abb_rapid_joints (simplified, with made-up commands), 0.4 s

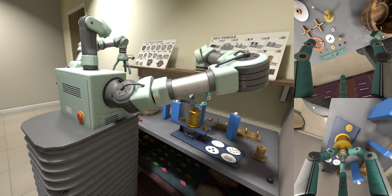R joints 137 67 -117 116 -109 121 -160, 378 -365 999, 0 0 -100, 96 -27 0, 32, tips 0 -24 147, 21 12 147, -21 12 147. L joints 133 42 -114 80 -105 127 -100, 502 308 1094, 0 0 -100, 0 -100 0, 142, tips 0 82 147, 71 -41 147, -71 -41 147. Torso joints 249. Base. Camera -304 -548 1213, 77 57 -28, 60 -80 4
T_ROB_R: MoveAbsJ [137.0,67.3,-116.8,115.9,-108.9,121.0,-159.5], v10, fine, tool0;
T_ROB_R: g_MoveTo 32.3;
T_ROB_R: Set_thumb [0.0,-24.3,146.9];
T_ROB_R: Set_index [20.8,11.9,146.9];
T_ROB_R: Set_middle [-21.1,12.0,146.6];
T_ROB_L: MoveAbsJ [133.1,41.9,-114.3,80.4,-105.4,126.5,-100.1], v10, fine, tool0;
T_ROB_L: g_MoveTo 142.1;
T_ROB_L: Set_thumb [0.0,82.0,146.6];
T_ROB_L: Set_index [71.1,-41.1,146.5];
T_ROB_L: Set_middle [-71.1,-41.0,146.5];
Set_torso [249.2];
Set_base [0.0,0.0,0.0];

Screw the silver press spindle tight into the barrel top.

T_ROB_R: MoveAbsJ [137.1,67.2,-116.9,116.0,-109.1,121.1,-159.4], v10, fine, tool0;
T_ROB_R: g_MoveTo 22.3;
T_ROB_R: Set_thumb [0.0,-18.3,146.9];
T_ROB_R: Set_index [15.9,8.9,146.9];
T_ROB_R: Set_middle [-17.0,10.0,146.6];
